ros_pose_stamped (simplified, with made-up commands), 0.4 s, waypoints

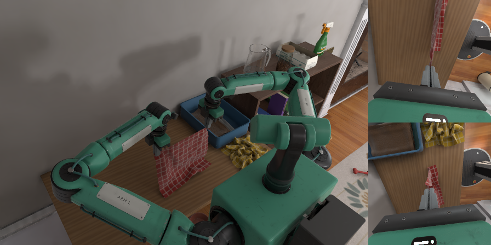R 516 -177 269, 8 0 -100, -100 0 -8, 2. L 515 98 267, 6 0 -100, -100 1 -6, 2. Base. Camera -177 554 1158, 57 -49 -66, -62 -78 4
right_pose: {position: {x: 0.5160, y: -0.1766, z: 0.2686}, orientation: {x: -0.708, y: 0.706, z: -0.026, w: 0.028}}
right_gripper: {position: 0.0016}
left_pose: {position: {x: 0.5153, y: 0.0981, z: 0.2675}, orientation: {x: -0.703, y: 0.710, z: -0.022, w: 0.023}}
left_gripper: {position: 0.0017}
base: {forward: 0.0000, left: 0.0000, turn_left: 0.000}

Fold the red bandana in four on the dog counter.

right_pose: {position: {x: 0.4855, y: -0.1708, z: 0.3188}, orientation: {x: -0.708, y: 0.706, z: -0.003, w: 0.004}}
right_gripper: {position: 0.0036}
left_pose: {position: {x: 0.4853, y: 0.1048, z: 0.3182}, orientation: {x: -0.704, y: 0.711, z: 0.000, w: 0.002}}
left_gripper: {position: 0.0026}
base: {forward: 0.0000, left: -0.0001, turn_left: 0.000}
